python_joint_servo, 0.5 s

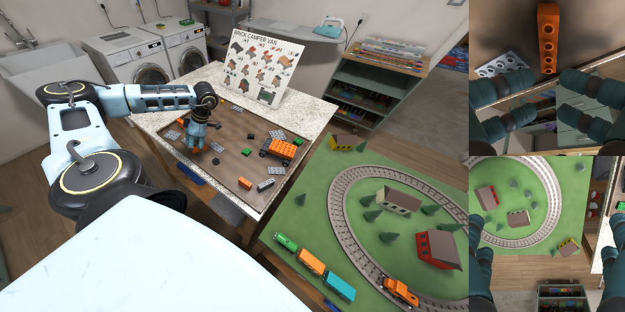R joints 131 6 -120 28 -50 116 111, 545 -165 1300, 0 0 -100, 0 100 0, 112, tips 19 -66 131, 19 66 131, -19 66 131, -19 -66 131. L joints 85 88 -97 114 -99 101 -98, 319 451 930, -32 22 -92, -57 -82 0, 18, tips 19 17 109, 19 -17 109, -19 -17 109, -19 17 109. Torso joints 715. Base. Head 40 53. Camera 111 50 1407, 46 39 -80, 64 -76 0
right.servo_j([2.293, 0.103, -2.089, 0.490, -0.864, 2.017, 1.930])
right.gripper.move(0.112)
right.move_thumb(0.019, -0.066, 0.131)
right.move_index(0.019, 0.066, 0.131)
right.move_middle(-0.019, 0.066, 0.131)
right.move_ring(-0.019, -0.066, 0.131)
left.servo_j([1.480, 1.534, -1.696, 1.987, -1.722, 1.768, -1.714])
left.gripper.move(0.018)
left.move_thumb(0.019, 0.017, 0.109)
left.move_index(0.019, -0.017, 0.109)
left.move_middle(-0.019, -0.017, 0.109)
left.move_ring(-0.019, 0.017, 0.109)
torso.move(0.715)
base.move(0.000, 0.000, 0.000)
head.move(0.700, 0.919)

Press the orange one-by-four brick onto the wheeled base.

left.servo_j([1.441, 1.512, -1.721, 1.962, -1.735, 1.710, -1.689])
left.gripper.move(0.017)
